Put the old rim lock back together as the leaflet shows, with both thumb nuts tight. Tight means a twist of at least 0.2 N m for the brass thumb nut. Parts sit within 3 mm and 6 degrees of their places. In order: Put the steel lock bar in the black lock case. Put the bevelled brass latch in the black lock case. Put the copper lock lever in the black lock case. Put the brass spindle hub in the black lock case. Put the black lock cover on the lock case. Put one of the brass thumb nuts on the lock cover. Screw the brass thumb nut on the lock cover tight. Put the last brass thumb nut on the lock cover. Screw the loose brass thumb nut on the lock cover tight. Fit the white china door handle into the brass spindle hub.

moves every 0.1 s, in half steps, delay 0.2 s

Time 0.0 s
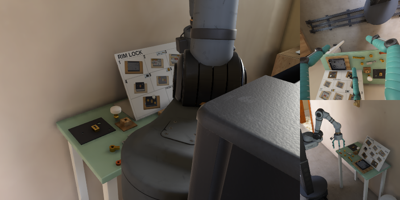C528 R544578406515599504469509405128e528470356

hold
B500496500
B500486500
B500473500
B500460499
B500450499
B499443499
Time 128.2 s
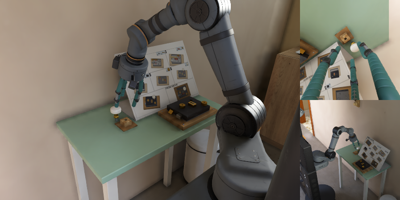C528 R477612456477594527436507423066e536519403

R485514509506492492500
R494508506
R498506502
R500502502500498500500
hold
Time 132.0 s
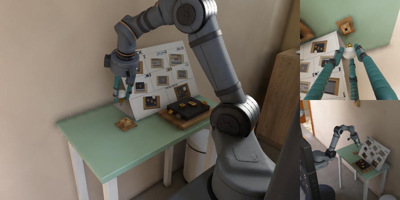C528 R476607463484593532450520416044e532520404

R610504541498496500500
R613504545500496498500
R613504549
R611506549500496498500
R611506549
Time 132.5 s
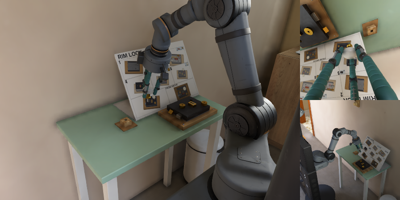C528 R505608472482593531454520414044e551517404

R613504549500496500500
R611504549502496500500
R607510547502496500500e557522524
R598516542502496500500
R568522530
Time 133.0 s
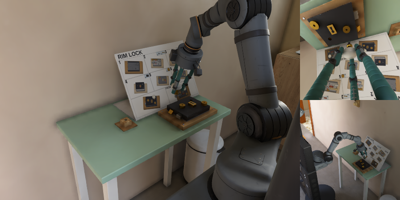C528 R536609485481593530457520412044e566520410

R537526516
R514520507
R504510500500500498500
R500504498
hold
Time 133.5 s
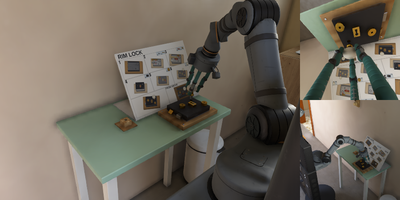C528 R553615492480593531458520412044e575525415

hold
hold
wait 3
R500500500502498502500
R502502500504494502500
R504506498502492502500
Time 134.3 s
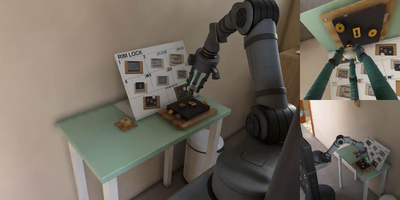C528 R553616492481593530458520411044e574525415

R502508498
R500510500
R498510500
R500510500
R500510500
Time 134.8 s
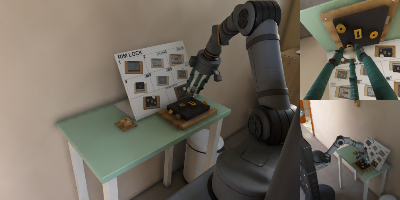C528 R553618492478593531462521410044e576526416

R500510500
R500510500
R500508500
R500508500
R500508498
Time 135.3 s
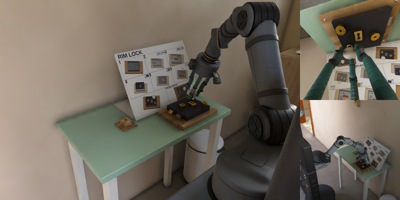C528 R553621492478593531462521410044e576526417

hold
hold
hold
R500500500500500500517
hold
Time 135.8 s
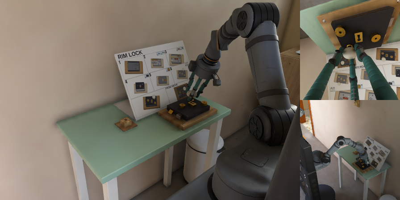C528 R553622492478593531462521410044e576527417

hold
hold
hold
hold
hold
hold
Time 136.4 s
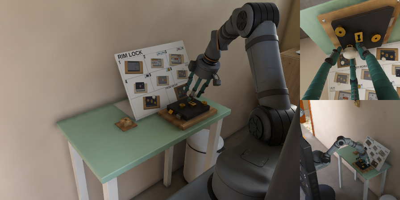C528 R553622492478593531462521410060e576527417

R502498498
R504480492
R511458485500500500529
R517426477
R518406475
R513406479
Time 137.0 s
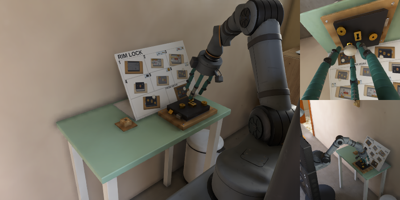C528 R554615490478593531461521410064e577525414

R509420483
R505446490
R502472496
R500490498
R500496500
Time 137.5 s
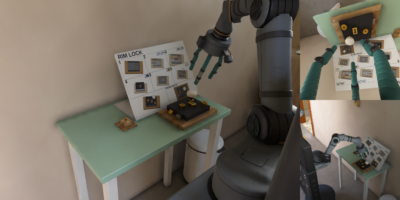C528 R558595485478592531461521410090e579518404

hold
R500498500
hold
hold
hold
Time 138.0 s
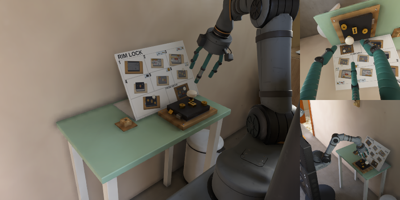C528 R558594485478593531461521410090e579518404

hold
hold
hold
hold
hold
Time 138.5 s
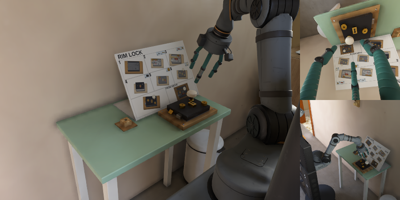C528 R558594485478593531462521410090e579518404

done
